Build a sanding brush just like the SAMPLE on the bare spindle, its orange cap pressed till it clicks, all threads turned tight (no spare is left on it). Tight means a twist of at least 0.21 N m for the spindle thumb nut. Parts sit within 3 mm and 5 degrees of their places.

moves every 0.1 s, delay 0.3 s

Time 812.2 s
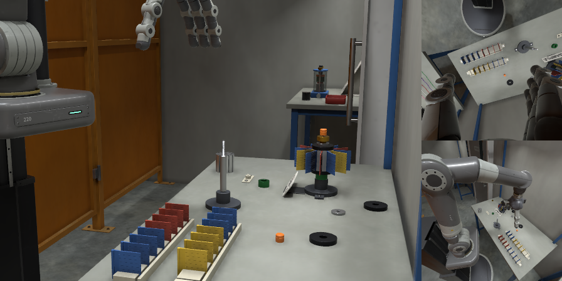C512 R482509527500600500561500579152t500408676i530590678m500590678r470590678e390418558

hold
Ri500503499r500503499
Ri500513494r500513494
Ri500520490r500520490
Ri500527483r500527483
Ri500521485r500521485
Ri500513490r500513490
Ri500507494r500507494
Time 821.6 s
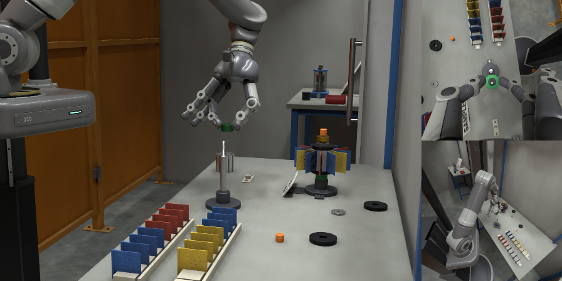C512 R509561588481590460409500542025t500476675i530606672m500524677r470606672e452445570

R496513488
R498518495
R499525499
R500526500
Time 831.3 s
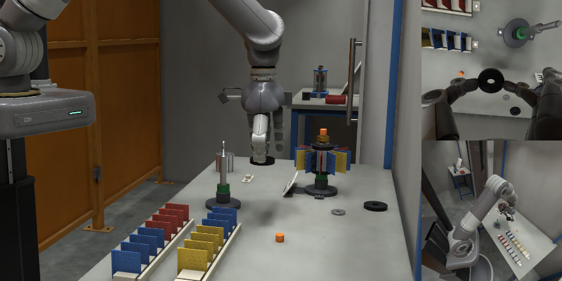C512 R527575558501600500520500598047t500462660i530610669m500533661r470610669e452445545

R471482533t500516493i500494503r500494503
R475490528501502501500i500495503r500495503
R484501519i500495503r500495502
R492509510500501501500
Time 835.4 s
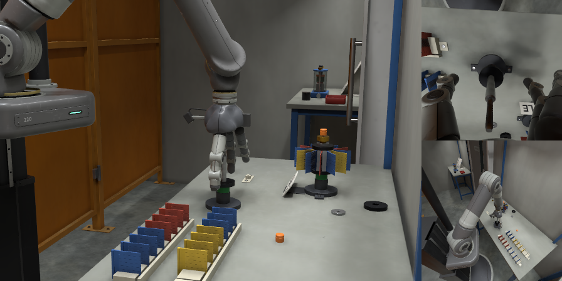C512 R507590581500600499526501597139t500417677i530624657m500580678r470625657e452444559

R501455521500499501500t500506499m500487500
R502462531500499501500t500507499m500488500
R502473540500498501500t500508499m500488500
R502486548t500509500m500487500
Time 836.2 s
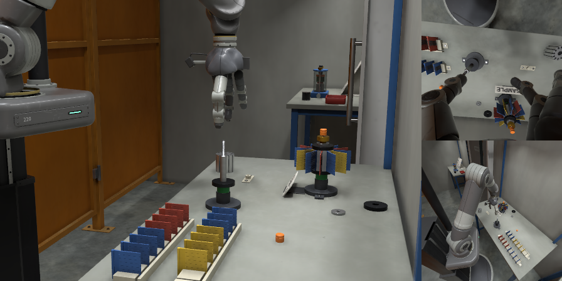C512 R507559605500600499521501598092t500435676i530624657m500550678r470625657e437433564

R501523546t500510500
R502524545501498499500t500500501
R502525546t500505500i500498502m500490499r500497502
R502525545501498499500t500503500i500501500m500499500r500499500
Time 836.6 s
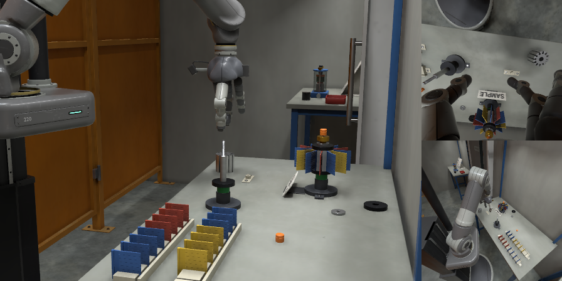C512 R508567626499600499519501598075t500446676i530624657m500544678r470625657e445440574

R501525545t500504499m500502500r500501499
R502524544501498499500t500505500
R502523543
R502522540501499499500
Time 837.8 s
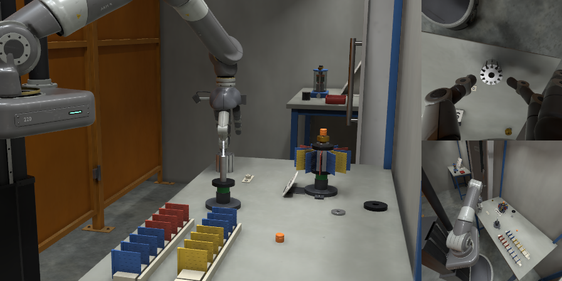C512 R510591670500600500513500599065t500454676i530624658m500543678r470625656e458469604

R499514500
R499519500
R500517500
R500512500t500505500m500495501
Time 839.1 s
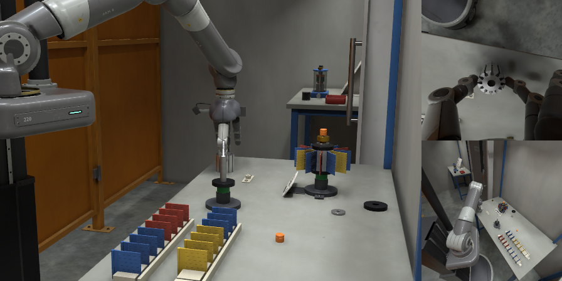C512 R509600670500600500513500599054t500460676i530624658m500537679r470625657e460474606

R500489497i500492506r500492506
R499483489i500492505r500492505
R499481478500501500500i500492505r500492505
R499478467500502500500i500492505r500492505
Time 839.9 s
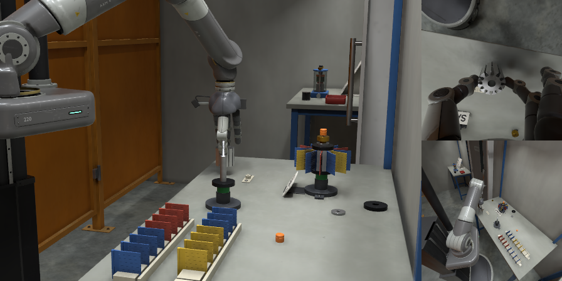C512 R509592661501600500514500599051t500462675i530606671m500536678r470606670e458465599

R498473454499502500500
R498473454499502501500
R498473454500502501500
R498473454500502501500
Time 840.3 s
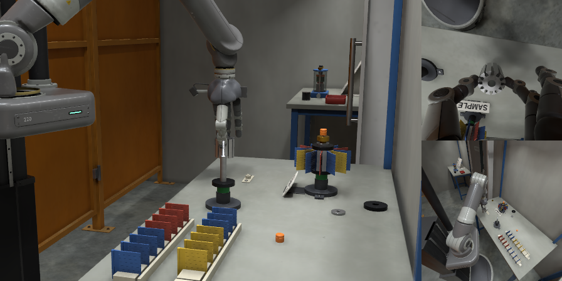C512 R509581641501600500517499599051t500462675i530598675m500536678r470597675e454451585

R498473453499502501500
R499474454499502501500
R499474454499502501500
R498473454499502501500
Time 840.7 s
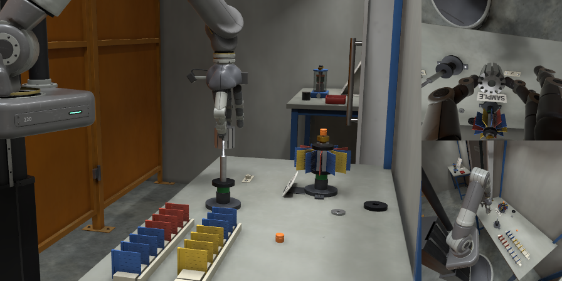C512 R508569621501600501520499598051t500462675i530596676m500536678r470595676e446440572

R498474453500502500500
R499479456500502500500
R499486460499502501500
R499496471e493496496
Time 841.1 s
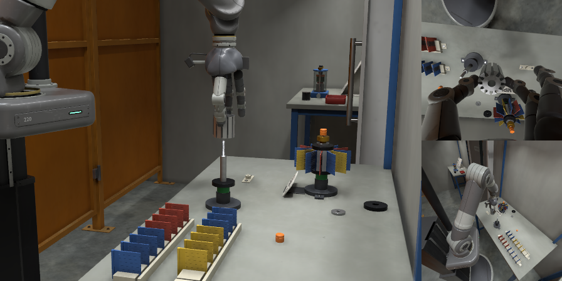C512 R507558600500600500523500597051t500462675i530596676m500536678r470595676e435432562

R499506483
R500509493499501500500
R501505497
R500500499500500500500
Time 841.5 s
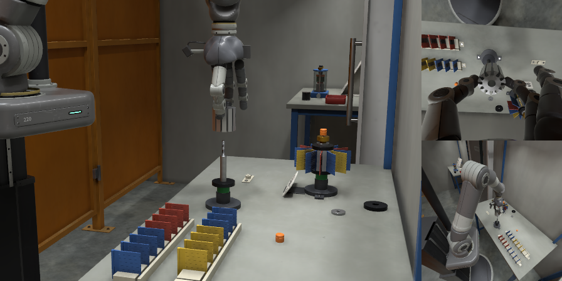C512 R507552583500600500525499597051t500462675i530596676m500536678r470595676e428428556

hold
hold
R500507500
R499515500
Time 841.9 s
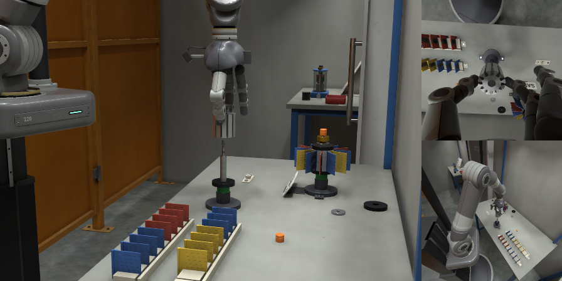C512 R507555581500600500526500597051t500462675i530596676m500536678r470595676e430428556

R499523500
R499527500
R500524500500500499500
R500518500
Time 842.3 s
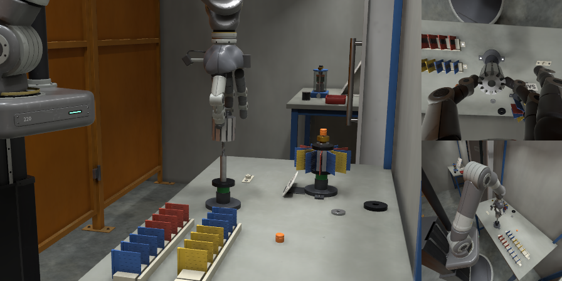C512 R507558581500600500526500597051t500462675i530596676m500536678r470595676e431429556

R499520500
R499525500
R500527500
R500525500
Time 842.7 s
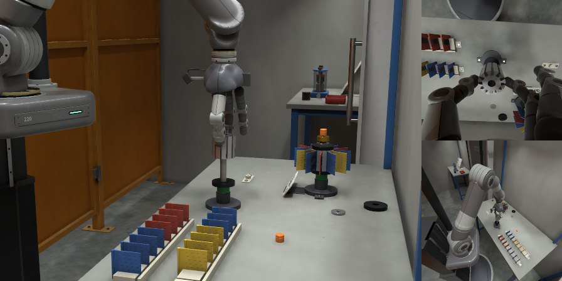C512 R507569581501600500526500597051t500462675i530596676m500536678r470595676e438433556

R499518500
R499511500t500520495i500499501m500470490
Rt500507499i500499500m500489498
Rt500499500i500500499m500501500
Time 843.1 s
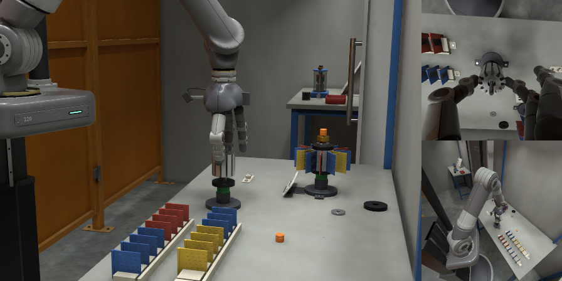C512 R507581581500600500526500597051t500462675i530596676m500536678r470595676e445438557

Rt500498500i500501500m500502500
Rt500497500i500501500m500503500
Rt500496500m500503500
Rt500491500i500514493m500509500r500514492
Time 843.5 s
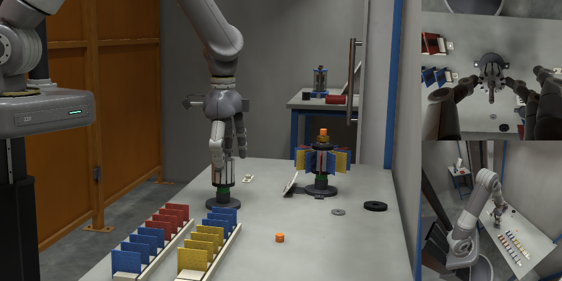C512 R506583581501600500526500597054t500460676i530595676m500538678r470595676e446439557

Rt500493500i500519489m500507500r500519489
Ri500521486r500520488
R500499499t500502500i500517487m500498500r500519487
R500489499t500511500m500489500
R500475500t500512500m500488500
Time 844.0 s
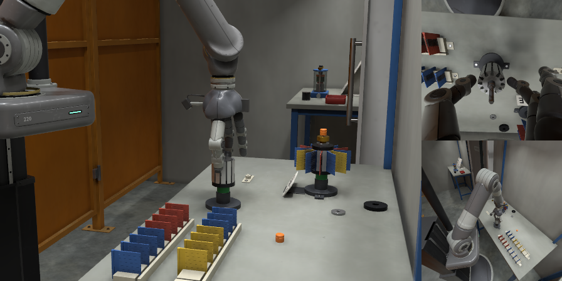C512 R506584581501600500526500597069t500453676i530608670m500545678r470606670e446439557

R500462497501500500500t500512500m500488500
R499455492502500500500t500512500m500488500
R499459481502500500500t500512500m500487500
R498469470502500500500t500512500m500487500
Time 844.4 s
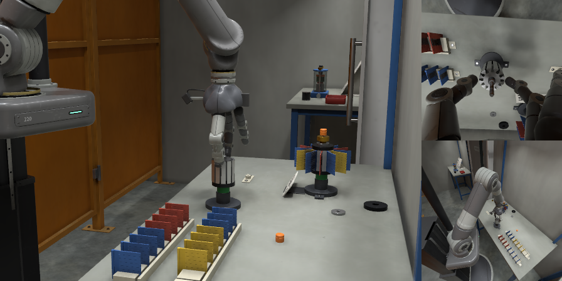C512 R506578581501600500526500597055t500459676i530624658m500538678r470624658e443437556

R498485459t500502500m500498499
R498501452502501501500t500508498i500498501m500488496r500497503
R498513450502501500500t500505500i500500499m500496500r500501500
R498520451502500500500t500504500i500501499
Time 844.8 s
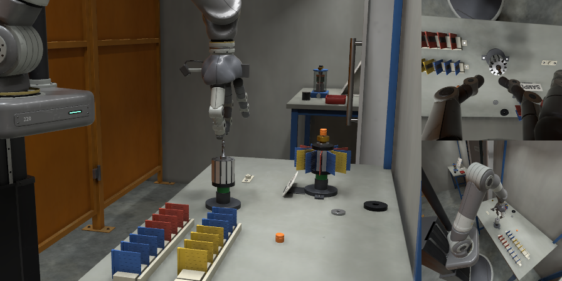C512 R506561573502600503525497597027t500473676i530624657m500523678r470624657e431429552

R497525453502500500500t500500501m500501501r500501499
R498527454502500499500t500510497i500497503m500485494r500498502
R497528455t500501500i500500501m500498500r500501499
R497528455501500499500t500500501m500504502
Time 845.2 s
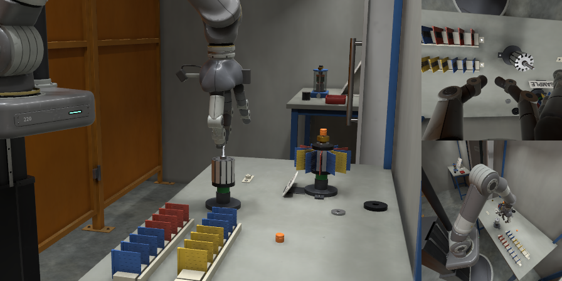C512 R505565552502600506526494596015t500479675i530624657m500517678r470624657e430430543

R498528456502500499500m500508503e511517473
R498528455t500499501
R498527457501501500500
R497525461502500499500i500501499
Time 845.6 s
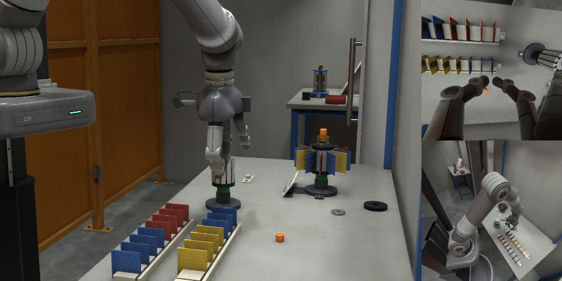C512 R504578531503600509525491596008t500482675i530625657m500513677r470623658e435436530

R498520469501500499500
R499513478
R500506489i500502498
R499502497500500500500
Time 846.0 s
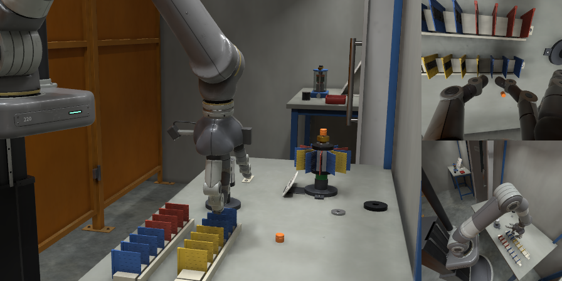C512 R504590513503599512525487596013t500480676i530624658m500517678r470623658e439445517

hold
hold
R500506500
R500512500t500505500i500502498m500496500
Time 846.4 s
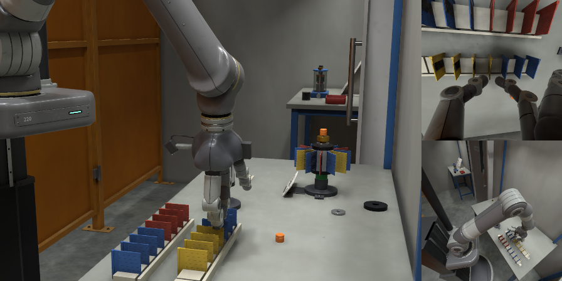C512 R503594507503599513525487596013t500480676i530623659m500517678r470623658e440449513

R500513500m500495500
R500511500t500506500m500495500
R500507500t500506500m500495500
R500504500t500506500m500495500
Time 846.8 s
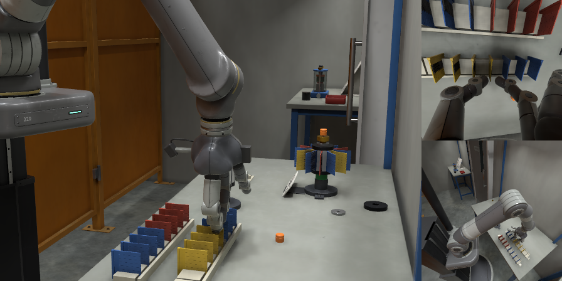C512 R503596506503599513525487596012t500481676i530623659m500517678r470623658e441450512

Rm500495500
Rt500506497i500501499m500490495r500499500
Rt500512494i500498502m500479489r500496503
Rt500518490i500494505m500471483r500493505
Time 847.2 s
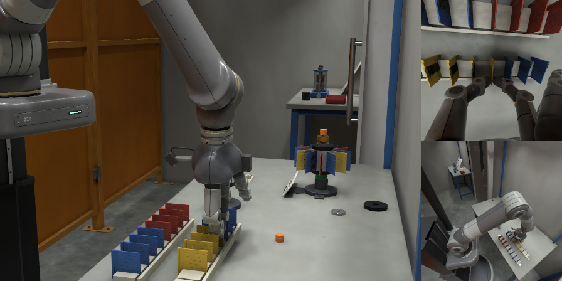C512 R503600506503599513526487596000t500488676i530622659m500511679r470623658e443452511

R500499500t500517491i500492506m500473485r500494505
R500493500t500518491i500492506m500472485r500496503
R500486500i500494504r500498502
R500478501i500498501r500497502
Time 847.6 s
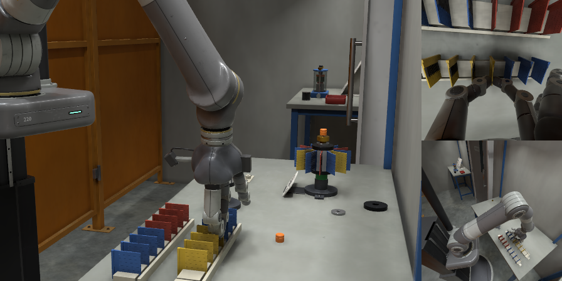C512 R503600506503599513526487596000t500490675i530619662m500510678r470615665e443452511

R500471503
R503468513
R507469525
R510474536
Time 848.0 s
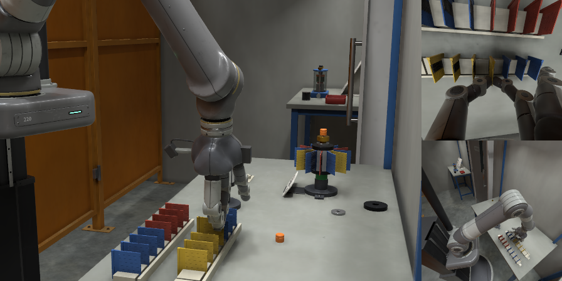C512 R503594507503599512525487596000t500490675i530605672m500510678r470610669e440449513

R512479542
R513484545
R513486547
R513488547
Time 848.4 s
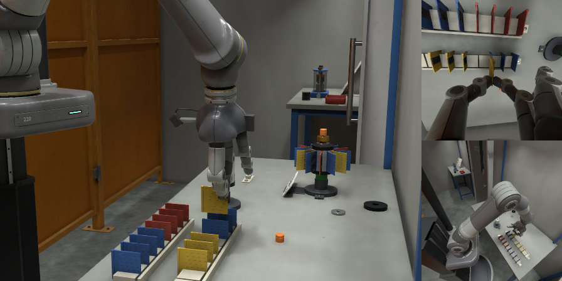C512 R506581517503599512526487596000t500490675i530603673m500510678r470606671e436441521

R513487546
R513487546
R513487547
R514487547501500500500
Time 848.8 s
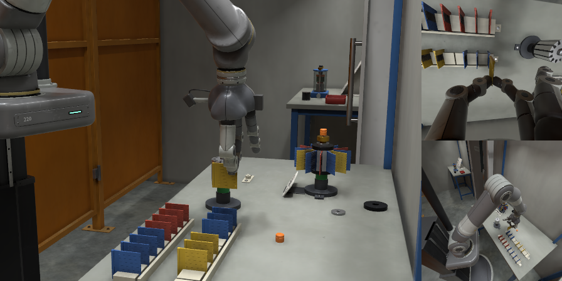C512 R512574537503599512526487596000t500490675i530603673m500510678r470606672e438438531

R513487546
R512489543e507501521
R511492538
R508499527
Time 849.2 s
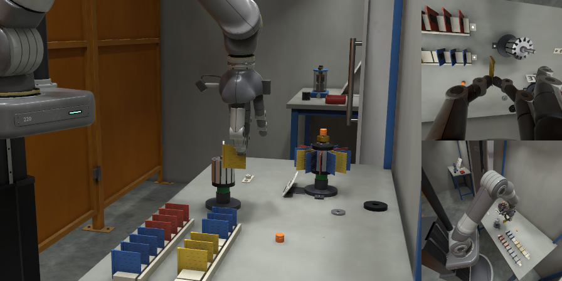C512 R517568558503599513526487596000t500490675i530603673m500510678r470606672e440436540

R504505515
R502504506
hold
hold
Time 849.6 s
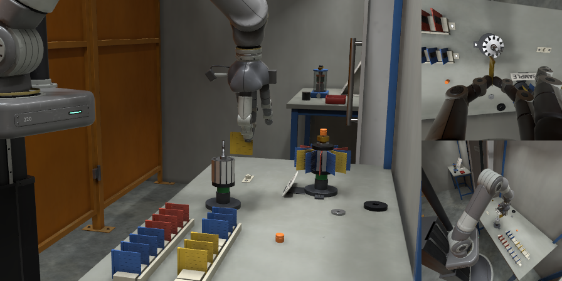C512 R522565575503599513526487596000t500490675i530603673m500510678r470606672e443437548

hold
R499504499
R499508499
R500508499
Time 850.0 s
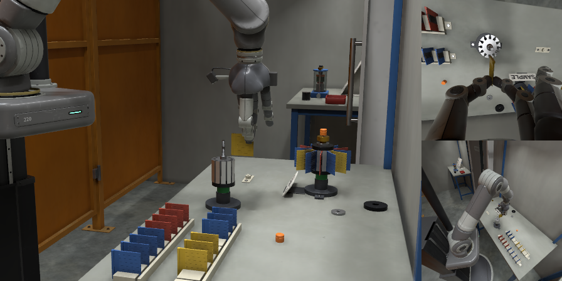C512 R522566577503599513526487596000t500490675i530603673m500510678r470606672e444438548

R500506500
R500506500
R500506500
R500504500
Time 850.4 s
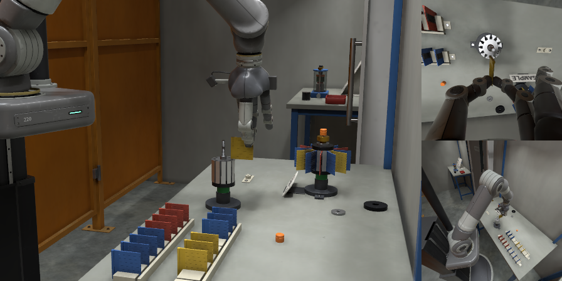C512 R522569576503599513526487596000t500490675i530603673m500510678r470606672e445439548

hold
hold
R500509500
R500519500
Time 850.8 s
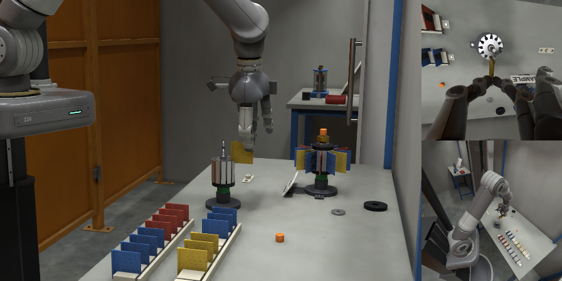C512 R522571576503599513526487596000t500490675i530603673m500510678r470606672e446440548

R500524500
R499523500
R499516500500500500500
R500509500500499500500
